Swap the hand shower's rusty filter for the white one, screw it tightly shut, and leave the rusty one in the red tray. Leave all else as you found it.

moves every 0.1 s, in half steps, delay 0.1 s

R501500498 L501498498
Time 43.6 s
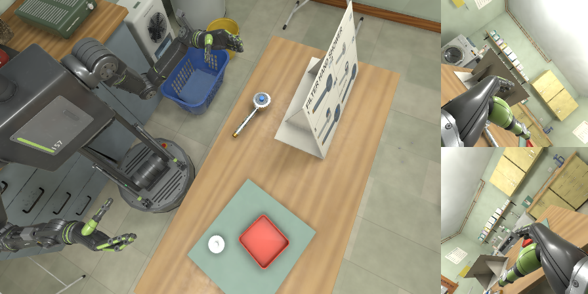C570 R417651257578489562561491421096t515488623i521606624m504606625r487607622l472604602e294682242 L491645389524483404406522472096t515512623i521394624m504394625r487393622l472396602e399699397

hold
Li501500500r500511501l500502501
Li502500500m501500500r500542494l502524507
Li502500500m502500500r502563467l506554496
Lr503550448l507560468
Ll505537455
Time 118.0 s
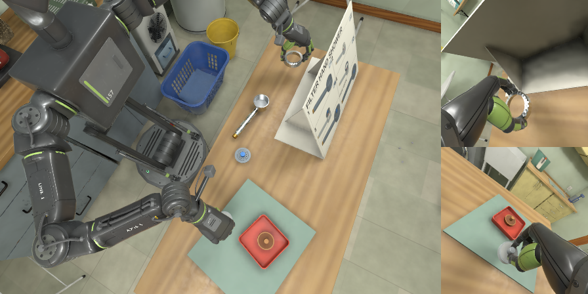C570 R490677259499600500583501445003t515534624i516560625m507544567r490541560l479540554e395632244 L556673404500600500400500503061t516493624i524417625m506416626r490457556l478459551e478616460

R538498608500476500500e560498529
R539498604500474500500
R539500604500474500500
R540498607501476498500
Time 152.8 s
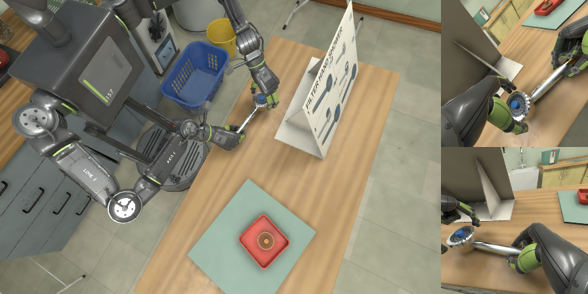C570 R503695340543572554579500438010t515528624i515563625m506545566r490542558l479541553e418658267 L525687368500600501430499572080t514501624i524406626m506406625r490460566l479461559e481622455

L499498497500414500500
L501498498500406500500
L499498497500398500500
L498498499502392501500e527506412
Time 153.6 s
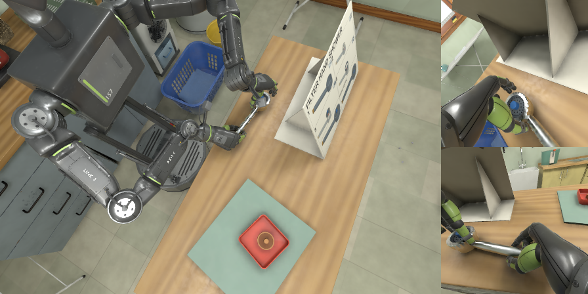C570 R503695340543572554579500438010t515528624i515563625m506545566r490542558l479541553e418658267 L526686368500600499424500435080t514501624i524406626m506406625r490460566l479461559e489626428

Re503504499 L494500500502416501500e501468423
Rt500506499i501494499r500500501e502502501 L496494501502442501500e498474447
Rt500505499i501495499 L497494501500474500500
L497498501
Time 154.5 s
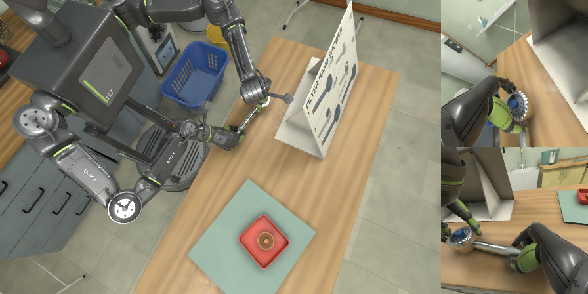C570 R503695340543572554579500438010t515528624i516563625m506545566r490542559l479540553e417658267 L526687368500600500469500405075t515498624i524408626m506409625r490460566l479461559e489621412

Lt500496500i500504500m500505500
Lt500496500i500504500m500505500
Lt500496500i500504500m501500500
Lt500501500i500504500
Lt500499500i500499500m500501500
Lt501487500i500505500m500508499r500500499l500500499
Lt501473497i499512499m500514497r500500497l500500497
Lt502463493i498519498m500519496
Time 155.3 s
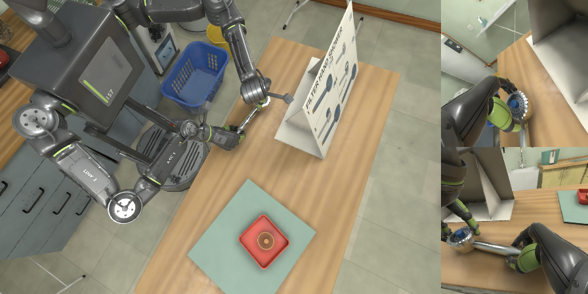C570 R503695340543572554579500438010t515528624i516563625m506545566r490542559l479540553e418658267 L526687368500600500469500405067t515494624i524413626m506412626r490460566l479461559e489621412

Lr500500497l501500497
L497496501500512500500t503463492i498519498m500520496r500500497l501499498
L497496501500538500500l501499498
L500496500500566500500r500500497l500500498
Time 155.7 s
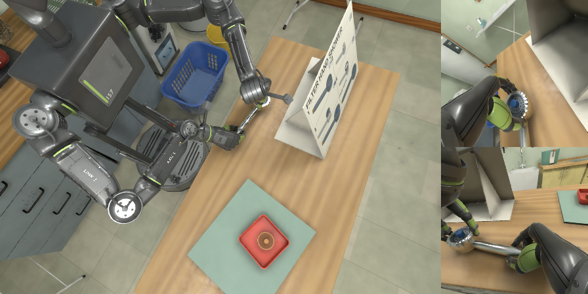C570 R503695340543572554579500438010t515528624i516563625m506545566r490542559l479540553e418658267 L525687368500600500465500406062t515491625i524415625m506413625r490460562l479460556e489621413

L500496500500590500500e499474558
L498496499501604498500t501463492r500499497l500500498
L497496501501610498500
L498496499500610500500e484486591
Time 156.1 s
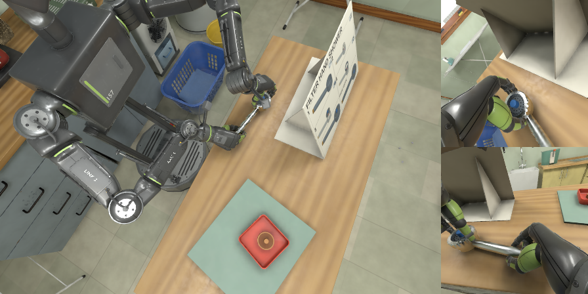C570 R503696340543572555579500438010t516528624i516563625m506545566r490542559l479540553e418659267 L526687368500600500416500445062t516491624i524415625m506414625r490460559l479460553e489616426

L498496499500608500500r500499498l500499499
L498496499498604499500
L497496501498594499500e477500566
L497496501498586499500r499499499l500499499e479482546
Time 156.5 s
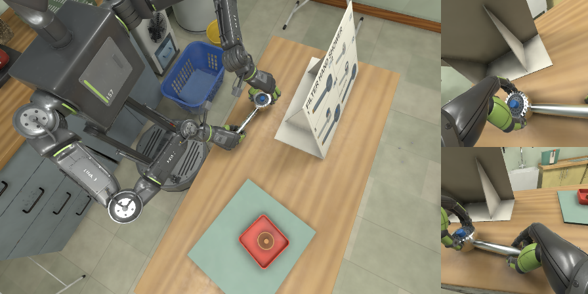C570 R503696340543572554579500438010t516528624i516563625m506545566r490542559l479540553e418659267 L525687368499600501403499524062t516491624i524415625m506414625r490458556l478459552e485615445

L498496499498574499500
L499494497498564499500
L501494498498558499500
L502496501499556497500
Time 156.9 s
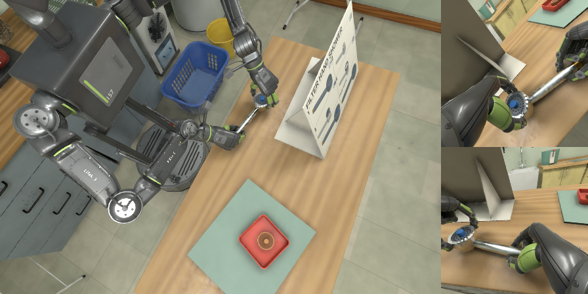C570 R503696340543572554579500438010t516528624i516563625m506545566r490542559l479540553e418659266 L525687368499600501428499569062t516491624i524415625m506414625r490457556l478458551e482613452

L500496500501558498500
L498494499501560498500e504552501
Re499500502 L496496499500560500500e506568494
L497498501500568500500t500463492r500499500e509568478
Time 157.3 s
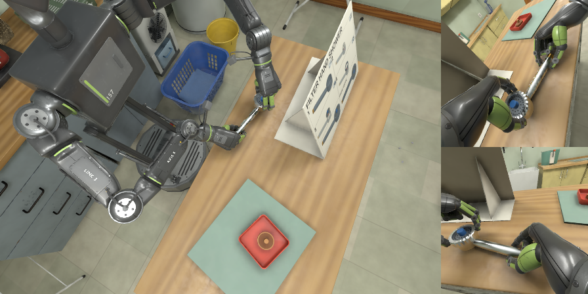C570 R503695340543572554579500438010t516528624i516563625m506545566r490542559l479540553e418659267 L525687368500600501470499596062t516491624i524415625m506414625r490457556l478458551e482619453

L497496501501584498500e517562453
L497498501501596498500
L496498499500606500500
L496496499500602500500
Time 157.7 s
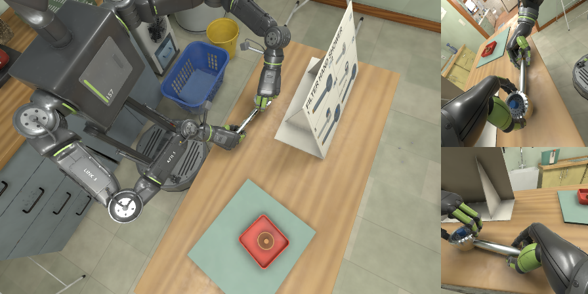C570 R503696340543572554579500438010t516528624i516563625m506545566r490542559l479540553e417659267 L525687368500600501531499595062t515491624i524415625m506413625r490457556l478458551e485632444

L494496498500588500500e519490391
L494496498501564498500
Rm500499501 L496496499501534498500
Rt500507499i500493499
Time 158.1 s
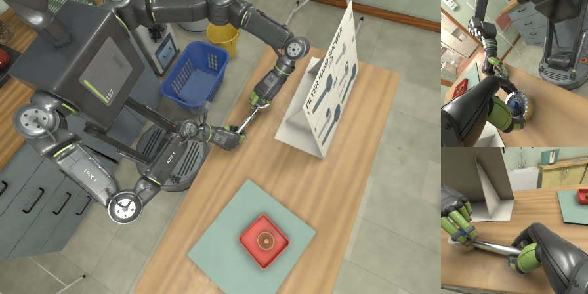C570 R503695340543572554579500438010t515528624i516563625m506545566r490542559l479540553e417659267 L525687368500600499582501557062t514492624i524415625m506414625r490457556l478458551e489632424

Rt501508498i501492498m500500499r500500499 L497496501503502499500
Rt501509498i501491497m500501498r500500498l500501499
Rt501505499i501495498 Lt502475497i499512499m500513498
Lt500494500i500503500m500503500
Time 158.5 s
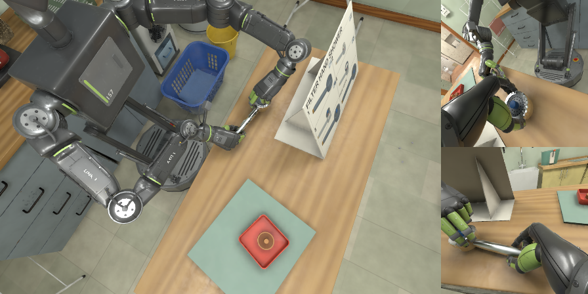C570 R503695340543572554579500438010t515529624i515563626m506544566r490542559l479541553e417659267 L525687368500600500585500553062t514492624i524415625m506414625r490457556l478458551e489632422

Rm500500501r500500501l500499501 L496496499t500502500i500498500m500499500
Lt500503500i500496500m500496500
Lt500507500i500493500m500493500r500501501l500500501
Lt500510500i499491500m500490500r500502504l500502504
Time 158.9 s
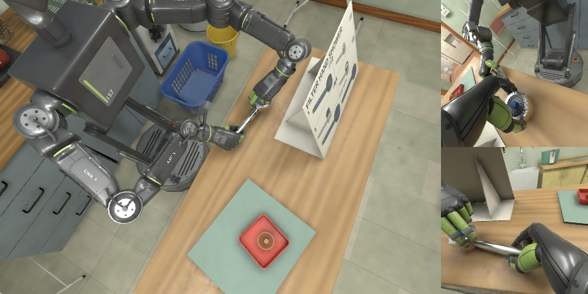C570 R503695340543572554579500438010t515529624i515563625m506545566r490542559l478540553e417659267 L525687368500600500585500553069t514496624i524412626m506411625r490457556l478458551e489631421

Lt501506500i499495500m500496500r500501503l500501503
Lt501501500r500501506l501502505
Lt501497500m500502500l501500503
Lr500500504l500499503
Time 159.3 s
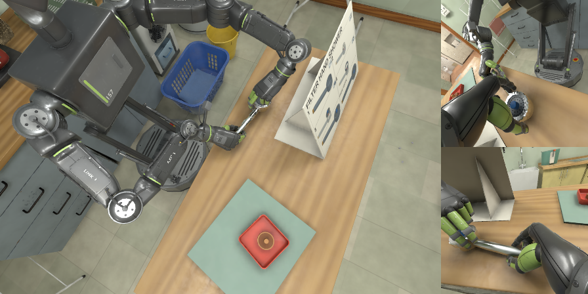C570 R503695340543572554579500438010t515529624i515563625m506545566r490542559l478540554e417659267 L525687368500600500585500553082t515502624i524406626m506405625r490459561l478460556e489631421

L498498499500492500500r500500502l500500502
L498498499500468500500r500500502
L497496501500440500500e492498573
L497496501500414500500l501500501
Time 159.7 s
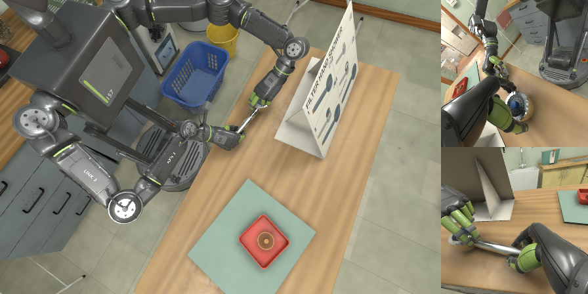C570 R503696340543572555579500438010t515529624i515563625m506545566r490542559l478540554e417659267 L525687368500600501574500567080t515500624i523406626m506406625r490459565l478460558e489632425

L497496501500400500500r500501501l501500501
L498496499498398499500e473488594
L499494497498406499500l500501501e476470572
L497494497498416499500
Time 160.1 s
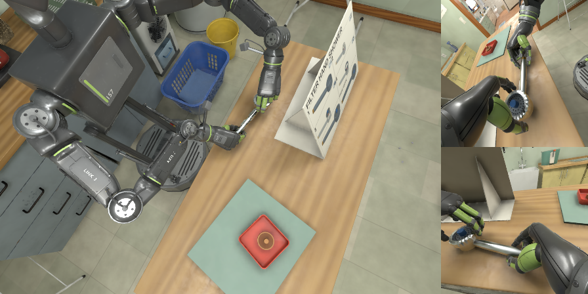C570 R503695340543572554579500438010t515529624i515563625m506545566r490542559l478540554e417659267 L525687368500600502520499598080t515500624i523406626m506406625r490460566l479460559e485630446

L497496497498428499500
L496498499498434499500
L496496499498434499500
L497496497500434500500
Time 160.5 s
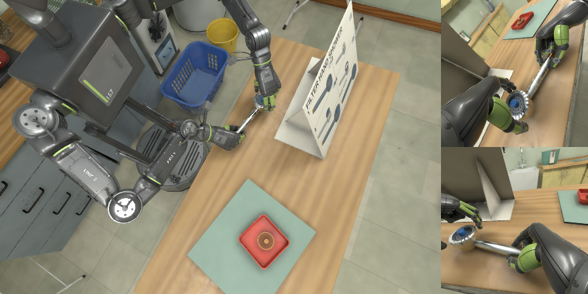C570 R503695340543572554579500438010t515529624i515563625m506545566r490542559l478540554e417659267 L525687368500600501463499593080t515500624i523406626m506406625r490460566l478461560e481624455

L499498497500436500500e504502495
L498498499500432500500
L498498499500420500500
L499496497500410500500
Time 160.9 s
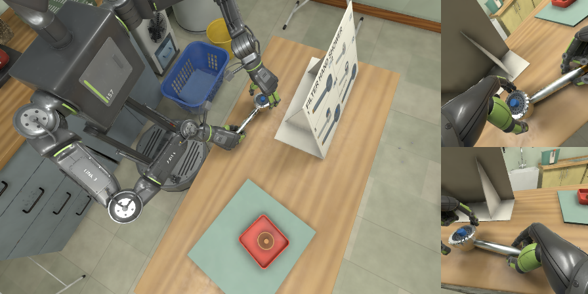C570 R503695340543572554579500438010t515529624i515563625m506545566r490542559l478540554e418659267 L525687368499600501417499556080t515500624i523406626m506406625r490460566l478461560e481623454

L499498497500404500500
L498498499500396500500e529504415
L500498500502390501500
L498498499502388501500
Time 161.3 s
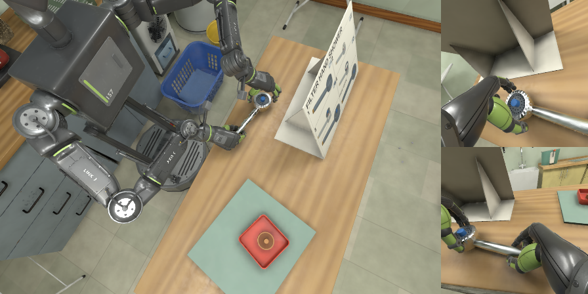C570 R503695340543572554579500438010t515529624i515563625m506545566r490542559l478540554e417659267 L526687368500600499401500484080t515500624i523406626m506406625r490460566l478461560e486625442

L496500501501390503500e514514400
L496500501501394503500e508488406
L496498501501406503500e504472413
Re500496500 L496496501502424501500e499468429
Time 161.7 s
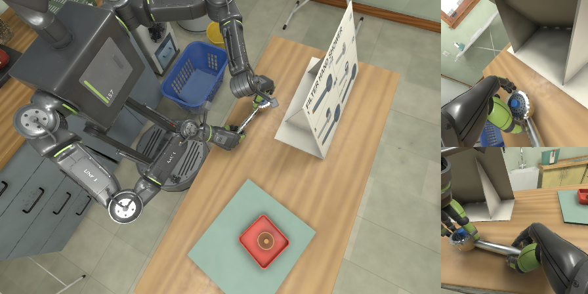C570 R503696340543572555579500438010t516529624i516563625m506545566r490542559l478540554e418659267 L526687368500600499444500417080t515500624i523406626m506406625r490460566l478461560e489626421

L496494501502454501500
hold
hold
L497498501500500500500
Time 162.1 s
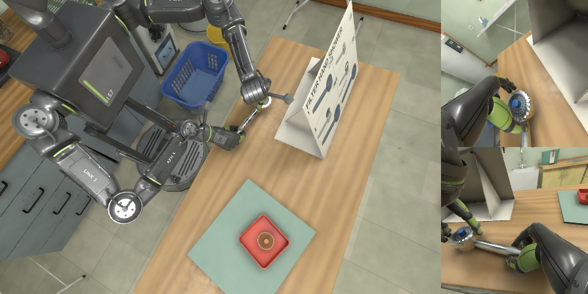C570 R503696340543572555579500438010t515529624i516563625m506545566r490542559l478540554e418658267 L525687368500600500469500405080t515500624i523406626m506406625r490460566l478461560e489622412

hold
Lt500497500i500503500m500503500
Lt500495500i500504500m500505500
Lt500495500i500504500m500505500
Lt500495500i500504500m500505500
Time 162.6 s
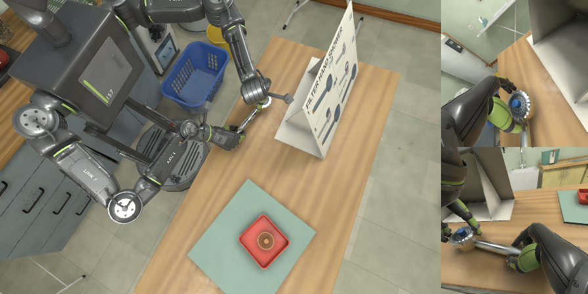C570 R503695340543572554579500438010t515529624i516563625m506545566r490542559l478540554e417658267 L525687368500600501469500405074t515498624i523408626m506408625r490460566l478461560e489622412

Lt500495500i500504500m500505500
Lt500501500i500504500m500505500
Lt500501500i500504500m500505500
Lt500496500i500501500m500502500
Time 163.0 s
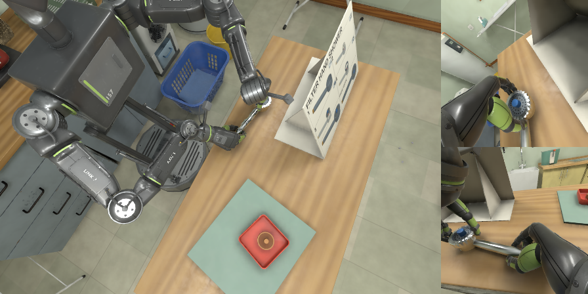C570 R503695340543572554579500438010t515529624i515563625m506545566r490542559l478540554e418658267 L525687368500600501469500405067t515496624i523414626m506415626r490460566l478461560e489622412

Lt501480499i500506500m500507499r500500498l501499498
L498498499t502466495i499513499m500513497r500500497l501500497
L498498499500502500500t502461493i499517499m500517496r500500497l501500497
L499498502500522500500t502463493r500500497l501500497e500490513
L499498502500550500500t502462492i499520497m500519495r500500497
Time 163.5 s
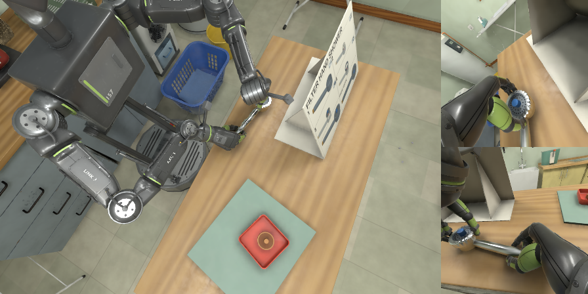C570 R503695340543572555579500438010t515529624i516563625m506545566r490542559l478540554e418658267 L525687368500600501469500405062t515492624i524414625m506416625r490460563l479461557e489622412

L499498502500576500500r500500497l500500498
L498498499498598499500i498520498r500500497l500500498e498476575
L498496499498606499500
L496496499501610498500t503462492i498519498r500499497l500499498e487482590
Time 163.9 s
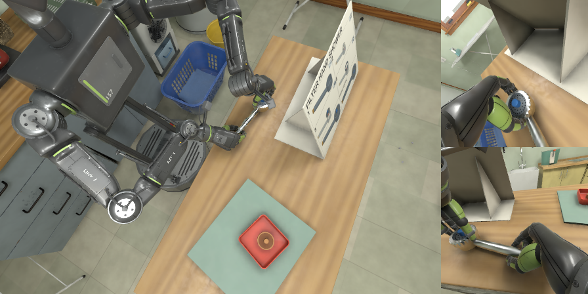C570 R503696340543572554579500438010t516529624i516563625m506545566r490542559l478540554e417658267 L526687368500600500424500435062t515492624i524415625m506416625r490460560l479461554e489617423

L496498499501610498500
Rt500506499i501494499 L494496498500608500500e477498589
Rt499505499i500495499 L494496498498600499500r500499499l500499499
Rt500506499i501494499 L497496497498590499500e479492554
